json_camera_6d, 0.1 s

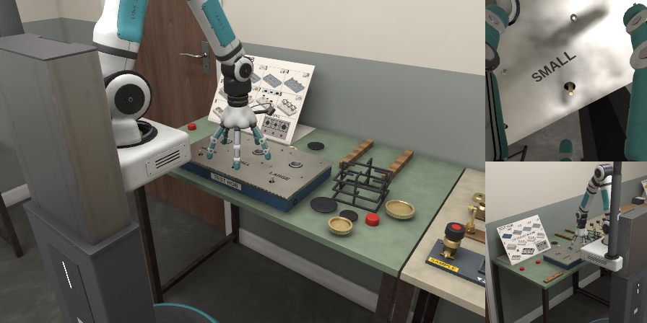R -10 -31 1175, 2 89 47, -64 37 -68, 158, tips 0 -90 146, 85 -28 147, 53 72 147, -53 72 146, -86 -28 146. Base. Camera 632, -3 -88 -47
{"arm": {"position": [-0.010, -0.031, 1.175], "rotation": [0.771, 0.283, -0.570, -0.636, 0.369, -0.677], "gripper": 0.158, "thumb": [0.000, -0.090, 0.146], "index": [0.085, -0.028, 0.147], "middle": [0.053, 0.072, 0.147], "ring": [-0.053, 0.072, 0.146], "little": [-0.086, -0.028, 0.146]}, "base": [0.000, 0.000, 0.000]}

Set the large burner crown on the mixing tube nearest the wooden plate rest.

{"arm": {"position": [0.023, -0.034, 1.156], "rotation": [0.759, 0.289, -0.583, -0.650, 0.363, -0.667], "gripper": 0.150, "thumb": [0.000, -0.081, 0.146], "index": [0.079, -0.025, 0.147], "middle": [0.049, 0.067, 0.147], "ring": [-0.048, 0.066, 0.147], "little": [-0.079, -0.025, 0.147]}, "base": [0.000, 0.000, 0.000]}
